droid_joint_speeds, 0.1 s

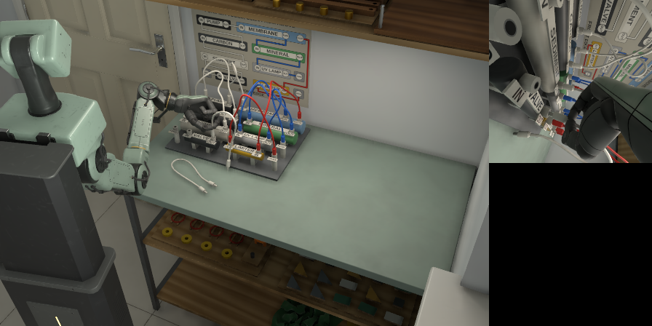R joints -7 35 78 -71 -98 -7, 665 -164 127, -49 -76 -43, 84 -54 -1, 0, tips 23 48 129, 25 63 131, 8 55 75, -14 52 67. Torso joints 557. Base. Camera -783 -624 1249, 74 18 -65, 21 -98 -4

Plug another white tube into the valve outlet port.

[-0.01, -0.02, -0.08, 0.01, 0.02, 0.09, 1.00, 0.000, 0.000, 0.000, 0.000, 0.000, 0.000, 0.000, 0.000, 0.000, 0.000, 0.000, 0.000, 0.000, 0.000, 0.000, 0.00]
